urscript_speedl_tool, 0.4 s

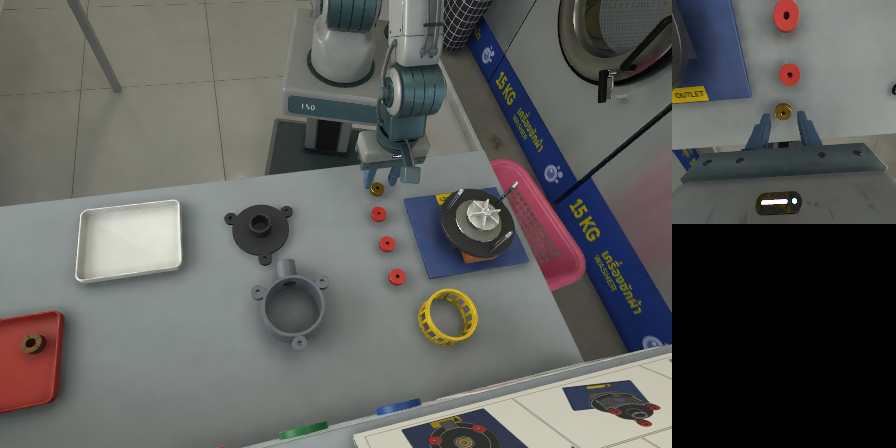R 151 603 411, 1 100 0, -98 1 -21, 38. Camera 1463, 10 88 46, 99 -11 0

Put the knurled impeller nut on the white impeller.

speedl(in_tool([0.002, -0.003, 0.045, 0.00, 0.00, 0.00]), a=5)
rq_move(168)
